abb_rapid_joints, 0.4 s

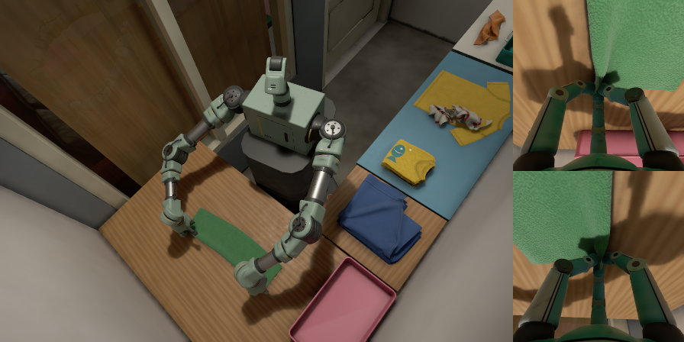R joints 67 33 -73 74 102 -114 111, 576 -277 806, -1 -13 -99, 81 -58 7, 3, tips 0 -7 146, 10 7 145, -7 5 147. L joints 86 14 -115 52 -108 83 -146, 637 182 807, 2 13 -99, -94 -33 -7, 0, tips 0 7 145, 11 -7 144, -3 -2 146. Torso joints 360. Base. Camera 674 439 2204, -32 -35 -88, -50 85 -16
T_ROB_R: MoveAbsJ [66.7,33.5,-73.3,74.1,102.3,-113.7,111.2], vmax, fine, tool0;
T_ROB_R: g_MoveTo 3.2;
T_ROB_R: Set_thumb [0.0,-7.4,146.0];
T_ROB_R: Set_index [10.4,7.0,145.5];
T_ROB_R: Set_middle [-7.3,5.0,147.0];
T_ROB_L: MoveAbsJ [86.1,14.2,-115.4,52.3,-107.8,83.3,-145.8], vmax, fine, tool0;
T_ROB_L: g_MoveTo 0.0;
T_ROB_L: Set_thumb [0.0,6.8,144.7];
T_ROB_L: Set_index [10.7,-7.3,144.4];
T_ROB_L: Set_middle [-3.2,-2.0,146.5];
Set_torso [359.8];
Set_base [0.0,0.0,0.0];

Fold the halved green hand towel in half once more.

T_ROB_R: MoveAbsJ [67.1,33.4,-73.3,73.7,102.6,-114.0,111.0], vmax, fine, tool0;
T_ROB_R: g_MoveTo 70.2;
T_ROB_R: Set_thumb [0.0,-43.7,146.5];
T_ROB_R: Set_index [38.7,22.0,146.3];
T_ROB_R: Set_middle [-38.2,22.1,146.3];
T_ROB_L: MoveAbsJ [86.2,13.9,-115.4,51.4,-107.6,83.6,-146.4], vmax, fine, tool0;
T_ROB_L: g_MoveTo 67.9;
T_ROB_L: Set_thumb [0.0,41.9,146.8];
T_ROB_L: Set_index [38.3,-22.1,146.8];
T_ROB_L: Set_middle [-38.0,-21.8,146.0];
Set_base [0.1,0.0,0.0];
